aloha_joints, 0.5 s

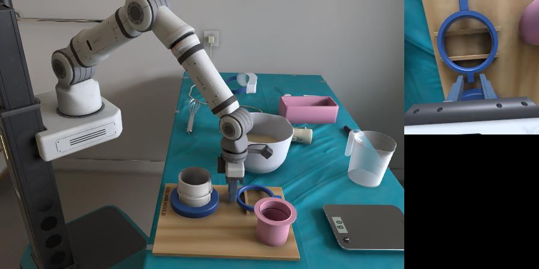R joints 74 52 85 1 42 147, 234 -596 45, 1 -1 -100, -66 -75 0, 32. Torso joints 490. Base. Camera -373 -1160 701, 57 66 -49, 76 -65 2
[1.291, 0.913, 1.484, 0.018, 0.734, 2.557, 0.29, 0.490, 0.000, 0.000, 0.000]

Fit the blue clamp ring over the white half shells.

[1.288, 0.946, 1.465, 0.007, 0.738, 2.569, 0.27, 0.490, 0.000, 0.000, 0.000]
